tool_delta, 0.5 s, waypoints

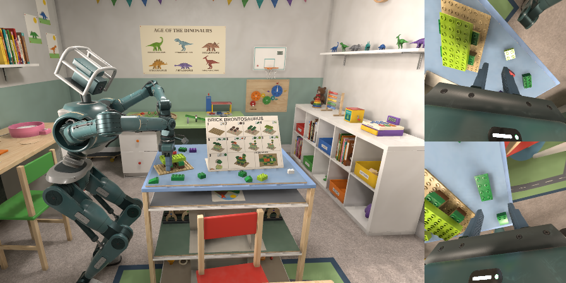R -208 493 1139, -1 100 -2, 3 -2 -100, 54. L -262 450 1397, 1 100 0, -51 1 86, 30. Base. Camera 584, 0 31 95, 100 0 0

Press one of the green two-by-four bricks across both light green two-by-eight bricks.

R539481520501501502500 L493636500499500486524 B500500500
